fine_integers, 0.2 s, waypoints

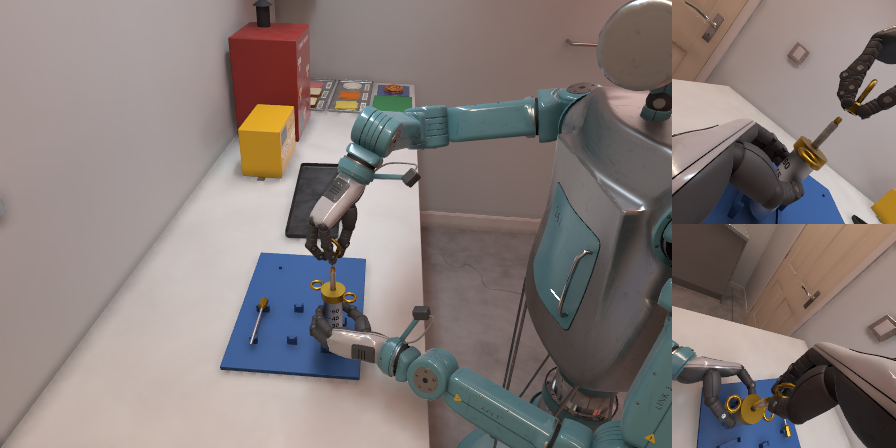R 537 33 220, -1 -1 -100, 74 67 -1, 6, tips 15 33 125, 21 53 126, 4 56 125. L 536 37 92, 38 -92 -12, -93 -38 0, 29, tips 15 -23 124, 21 -67 125, 5 -67 125. Base. Camera 501 717 728, 4 -84 -54, -100 -5 1
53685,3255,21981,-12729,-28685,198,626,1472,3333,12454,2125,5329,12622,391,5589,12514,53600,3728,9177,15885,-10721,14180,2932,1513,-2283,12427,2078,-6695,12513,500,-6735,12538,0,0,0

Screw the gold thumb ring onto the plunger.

53685,3253,21704,-12737,-28654,204,0,1634,4876,12011,2009,4241,12209,431,5097,12273,53602,3753,8900,15937,-10722,14138,1455,1473,-4488,11828,1966,-5198,12013,513,-5744,12148,7,-3,0
